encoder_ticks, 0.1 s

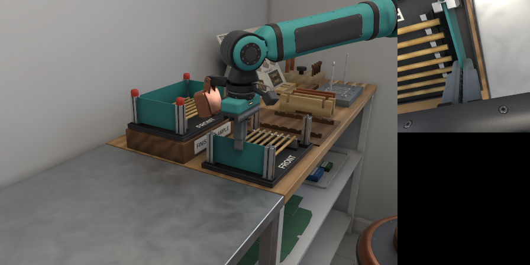R joints -62 13 86 0 80 51, 408 643 86, 0 0 -100, -19 98 0, 2. Base. Camera -117 1295 439, 67 -65 -36, -70 -71 -1
1345,2198,3030,2045,2962,2624,2,0,0,2048

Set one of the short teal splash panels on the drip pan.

1345,2199,3029,2046,2963,2625,14,0,0,2048
